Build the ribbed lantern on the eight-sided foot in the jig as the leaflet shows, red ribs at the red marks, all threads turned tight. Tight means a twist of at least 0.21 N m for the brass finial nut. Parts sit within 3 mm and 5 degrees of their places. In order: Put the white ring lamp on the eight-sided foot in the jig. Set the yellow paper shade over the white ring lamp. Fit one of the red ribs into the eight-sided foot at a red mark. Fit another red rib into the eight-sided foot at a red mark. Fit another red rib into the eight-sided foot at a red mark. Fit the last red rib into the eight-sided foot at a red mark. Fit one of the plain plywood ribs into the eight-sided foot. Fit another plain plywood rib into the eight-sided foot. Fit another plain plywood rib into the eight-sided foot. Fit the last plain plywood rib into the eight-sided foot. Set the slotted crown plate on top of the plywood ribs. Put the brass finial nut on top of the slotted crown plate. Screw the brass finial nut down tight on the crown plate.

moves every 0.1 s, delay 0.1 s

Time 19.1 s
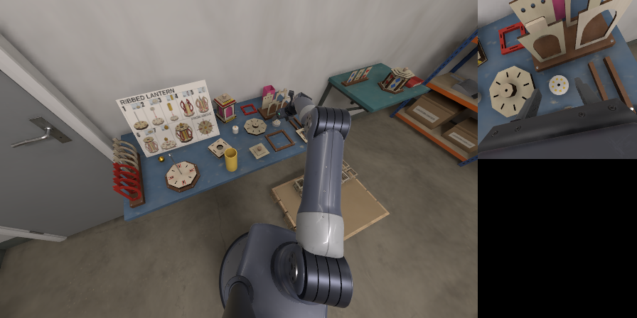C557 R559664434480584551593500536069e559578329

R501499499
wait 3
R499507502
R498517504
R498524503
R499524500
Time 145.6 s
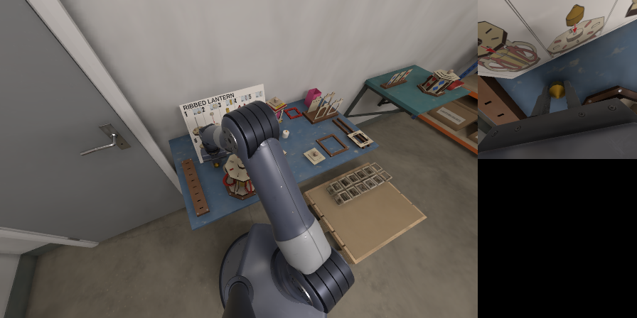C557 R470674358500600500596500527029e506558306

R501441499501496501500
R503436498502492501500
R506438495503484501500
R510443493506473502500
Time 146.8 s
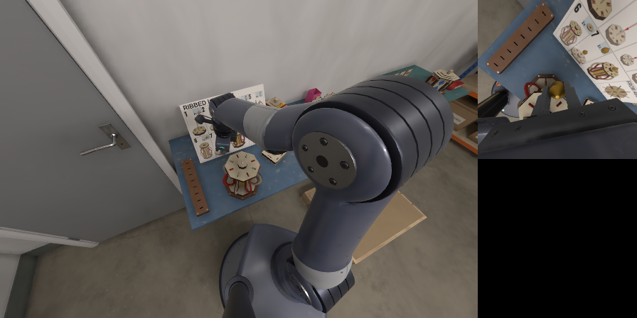C557 R484627347489598517494482598029e529529274

R521488483502448490500
R521489483500449490500
R522489482498448490500
R522488482496448490500
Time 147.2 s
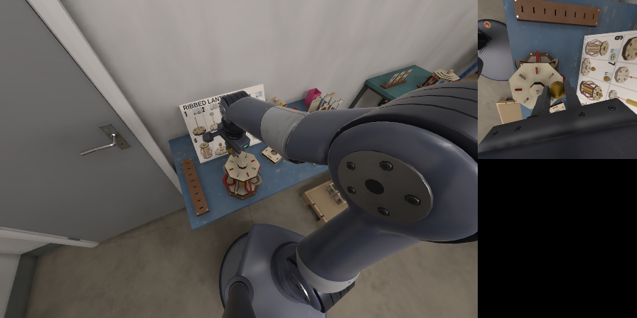C557 R493622340491599514426485565029e535526266

R520493483495452492500
R518501485494457494500
R514510489494468495500
R507517494497484497500
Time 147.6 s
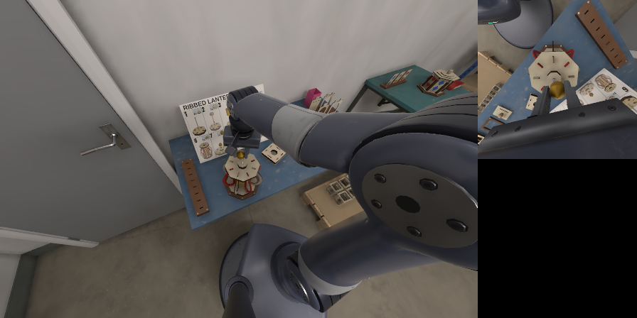C557 R501620334497600504400497508029e538525263

R503516498499495499500
R501508499
hold
hold
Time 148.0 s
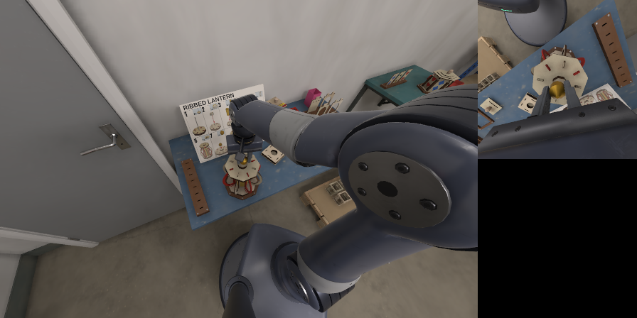C557 R504626332501600500401501486029e536526266

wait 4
R501500501
R500501503
R499502504
R499502504
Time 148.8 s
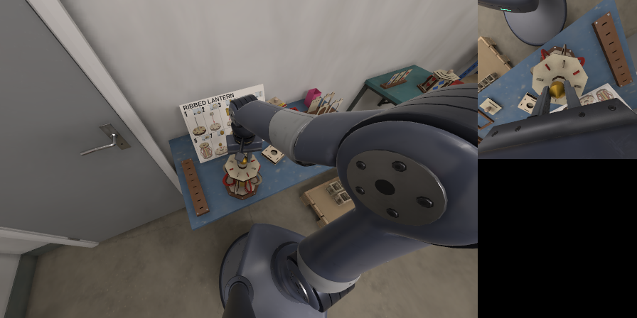C557 R503626332500600500401500486029e536526267

R500503503
R500503503
R500504502
R501505501
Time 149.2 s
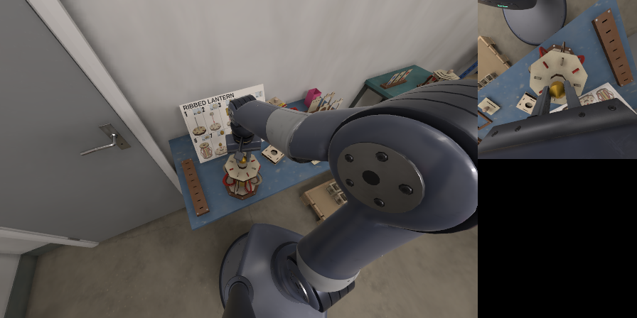C557 R503628334501600500401501486029e535527269

R501505500
R501505500
R501505499
R501503499
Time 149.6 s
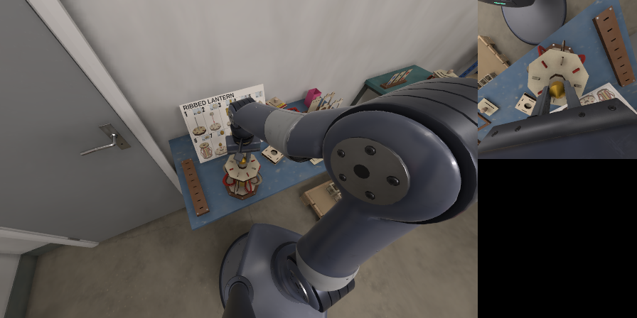C557 R503630335501600500401501486029e534527270

hold
hold
R500501500500513500500
R500501500500528500500
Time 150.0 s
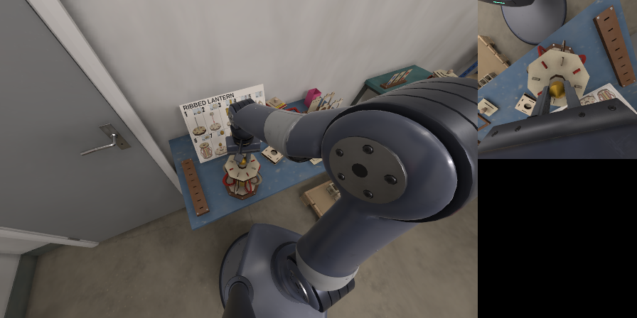C557 R503631335501600500401501488029e534527270

R500501500500542500500
R500500500500551500500
R500500500500554500500
R501500500501555500500
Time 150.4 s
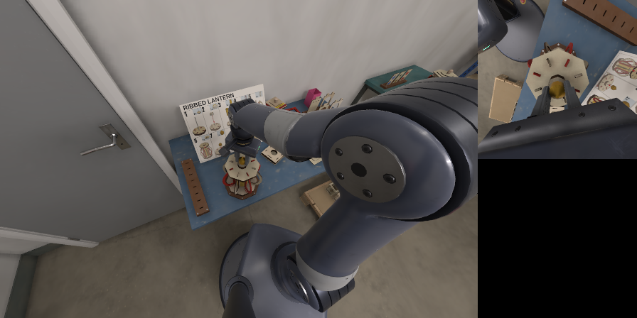C557 R502631335500600500414500551029e534527271

R501500500501555499500
R501500500500552499500
R500500500500540500500
R500500499500526500500
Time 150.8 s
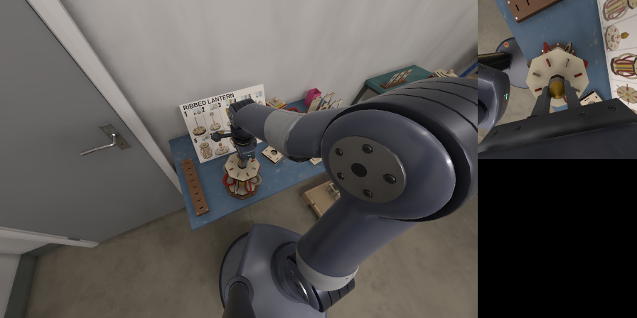C557 R502631335500600500474500597029e534527271

R501500499500519500500
R501500499500518500500
R501500500500518500500
R501500500500520500500
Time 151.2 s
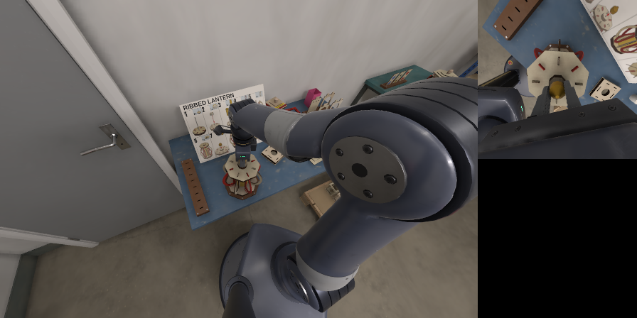C557 R502631335500600500504500600029e534527270

R501500500500533499500
R501500500500547499500
R501500500500553500500
R501500500501553500500
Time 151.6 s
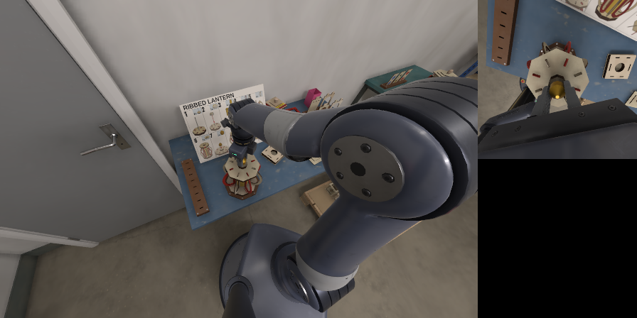C557 R502631335500600500556500583029e534527271

R501500500501539499500
R501500500500526500500
R501500500500520500500
R500500499501518499500
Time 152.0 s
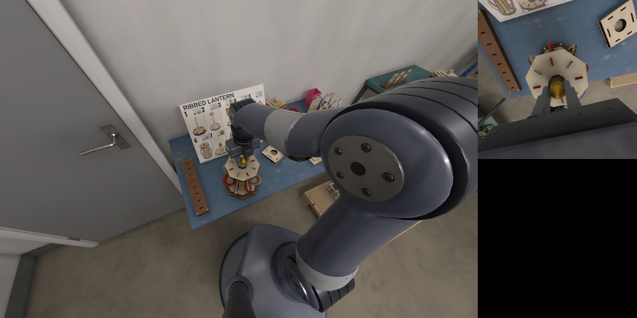C557 R503631335500600499590500543029e534527271

R500500499501517499500
R501500500500520500500
R501500500500533500500
R501500500500547499500
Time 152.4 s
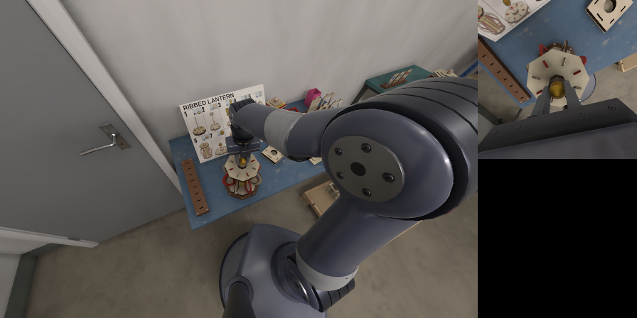C557 R502631335500600500598500520029e534527271

R501500499501553499500
R502500499501554499500
R501500499500554499500
R501500500500555499500
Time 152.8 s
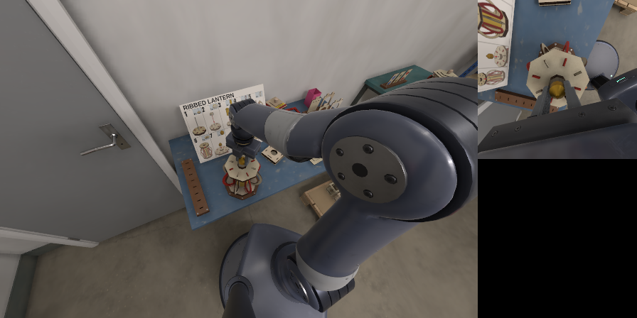C557 R503631335500600500586500448029e534527270

R501500499500554499500
R501500499500555499500
R501500499500555499500
R501500499500555500500
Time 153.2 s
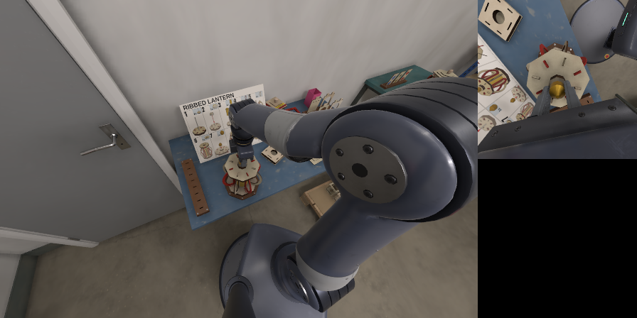C557 R503631335500600500511500401029e534527270

R501500499500555500500
R501500499500553500500
R500500500500544500500
R501500500500531500510
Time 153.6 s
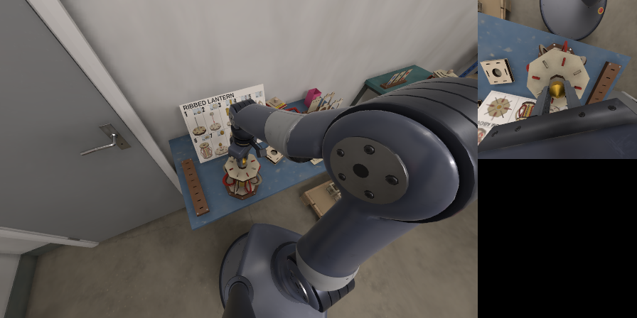C557 R503631334500600500437500422029e534527270

R501500500500517500508
hold
R500500499500501500500
R500500499500498500500
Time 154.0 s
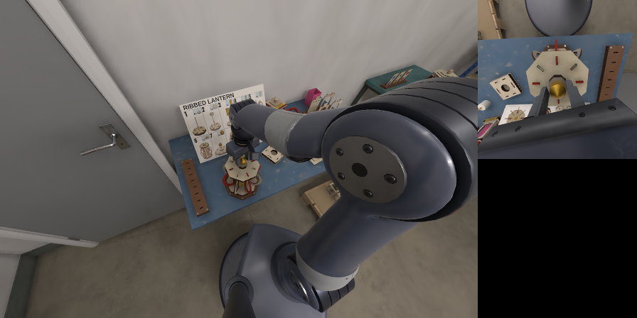C557 R503631335500600500422500437037e534527270

R501499500500486500500
R501498500500472500500
R501499499500459500500
R500500499500450500500
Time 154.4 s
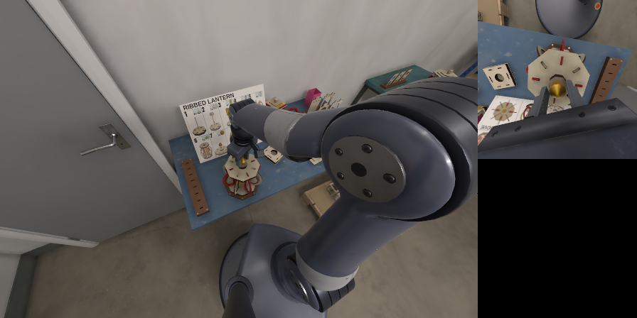C557 R503631335500600500443500418037e534527271

R501500500499446501500
R501499500499446501500
R501499499500446501500
R501499499500445500500
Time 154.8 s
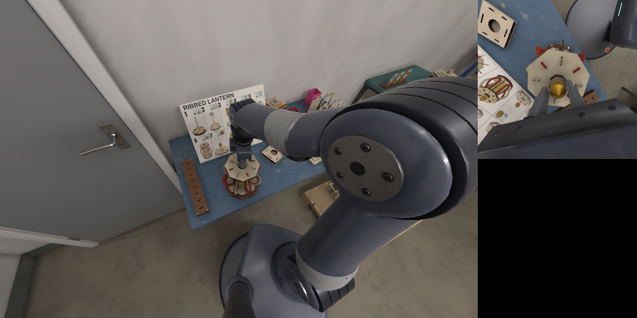C557 R503631335500600500518500402037e534527271

R501500499500445500500
R501500500500445501500
R501499500500446501500
R501499499500445500500
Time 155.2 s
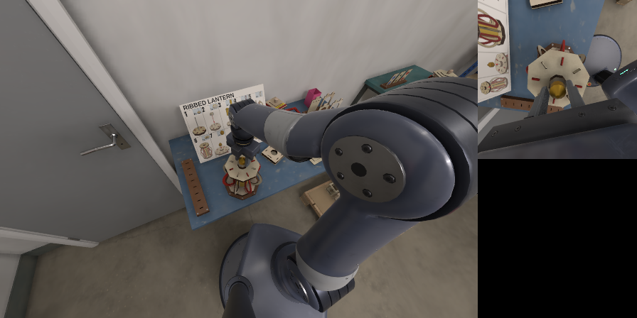C557 R503631335500600500584500446037e534527271

R500499499500445500500
R501500499499446500500
R501500499499445500500
R501500500500445501500
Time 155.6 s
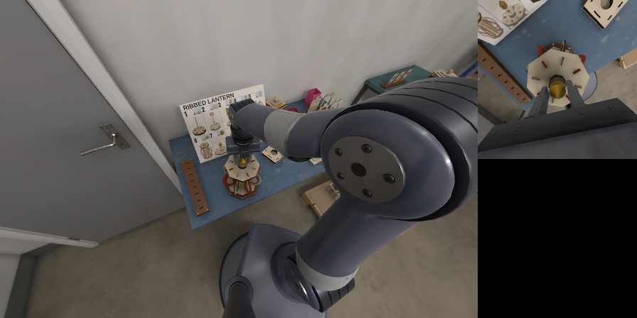C557 R503631335500600500599500514037e534527271

R501499500500445501500
R501499499500445500500
R501499499500446500500
R501500499500446500500
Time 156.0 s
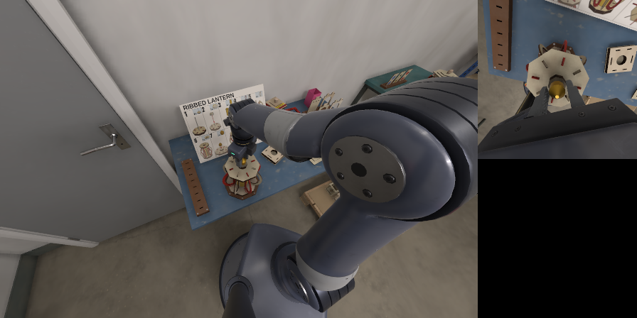C557 R503631335500600500557500582037e534527271

R501500500500446500500
R500499499499445501500
R501499499499445501500
R501500500500446500500
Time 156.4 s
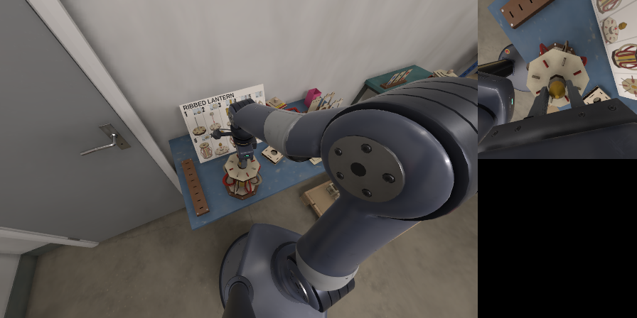C557 R502631335500600499469501595037e534527271

R501500500500446500500
R501499499500445501500
R501499499500445501500
R501499499500447501500
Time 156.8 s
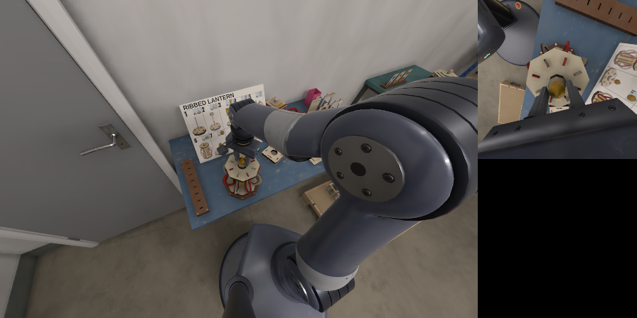C557 R503631335500600500409500542037e534527271

R501500500500457500500
R501500500500470500500
R500499499500483500500
R501499499
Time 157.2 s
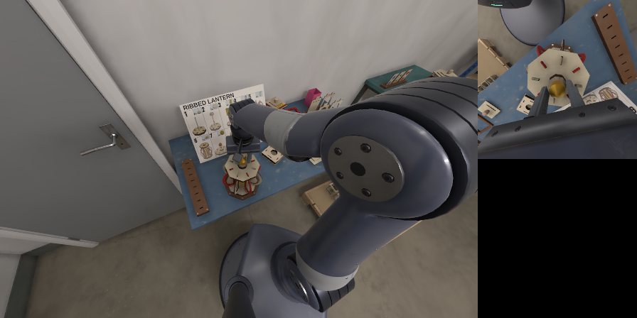C557 R503631335501600500401501487037e534527271

hold
R501500500500500500464
hold
hold
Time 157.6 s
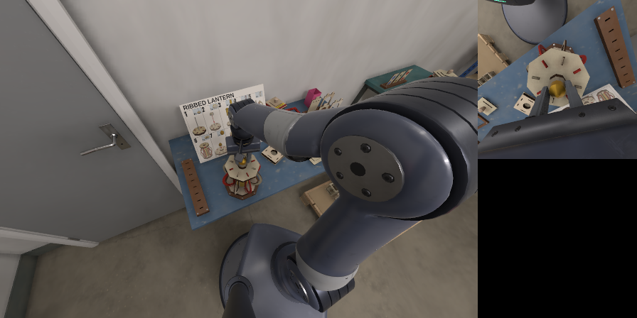C557 R503631335501600500401501484030e534527271

hold
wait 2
R501499499500514500500
R501500499500529500500
R501500499500542500500
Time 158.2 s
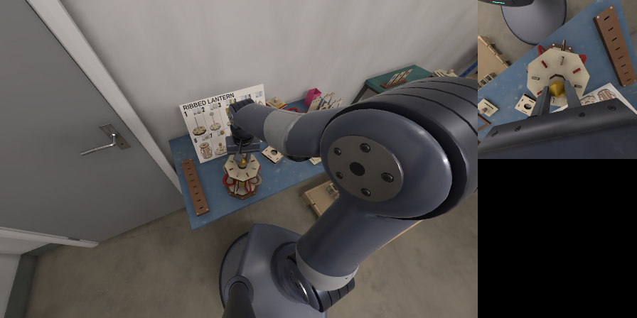C557 R503631335501600500400501492029e534527271

R501500499501550500500
R500500499501554500500
R500500499500555500500
R500500499500556500500
